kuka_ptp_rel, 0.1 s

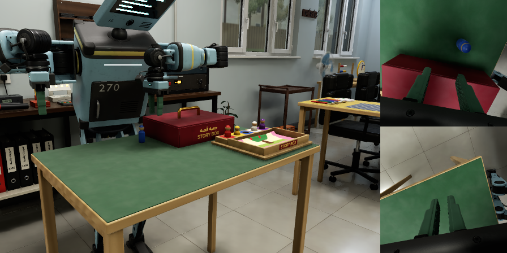R joints 118 67 -75 109 94 -102 -48, 470 -364 172, 0 1 -100, -100 -1 0, 15. L joints 125 22 -91 112 94 -89 10, 420 43 127, 0 0 -100, -98 -18 0, 43. Torso joints 361. Base. Camera 1509 -438 343, -84 49 -23, 50 86 1

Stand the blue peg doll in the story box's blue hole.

L: PTP_REL {A1 -0.61, A2 -2.38, A3 -0.27, A4 -0.09, A5 -0.73, A6 0.36, A7 2.29}
